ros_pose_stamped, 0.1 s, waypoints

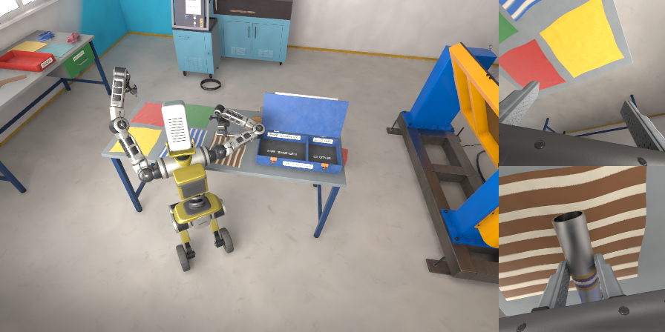R 284 -357 102, -4 -16 -99, 85 -52 5, 33. L 476 201 423, 33 9 -94, -26 97 0, 110. Base. Camera -1138 159 1386, 61 -31 -73, -43 -90 2
right_pose: {position: {x: 0.2837, y: -0.3575, z: 0.1019}, orientation: {x: 0.871, y: 0.485, z: -0.054, w: 0.061}}
right_gripper: {position: 0.0335}
left_pose: {position: {x: 0.4764, y: 0.2011, z: 0.4227}, orientation: {x: -0.129, y: 0.977, z: 0.023, w: 0.170}}
left_gripper: {position: 0.1100}
base: {forward: 0.0000, left: 0.0000, turn_left: 0.000}

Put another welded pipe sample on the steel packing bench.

right_pose: {position: {x: 0.2344, y: -0.3138, z: 0.0876}, orientation: {x: 0.869, y: 0.487, z: -0.054, w: 0.059}}
right_gripper: {position: 0.0245}
left_pose: {position: {x: 0.4769, y: 0.2011, z: 0.4228}, orientation: {x: -0.129, y: 0.977, z: 0.023, w: 0.170}}
base: {forward: 0.0000, left: -0.0001, turn_left: 0.000}
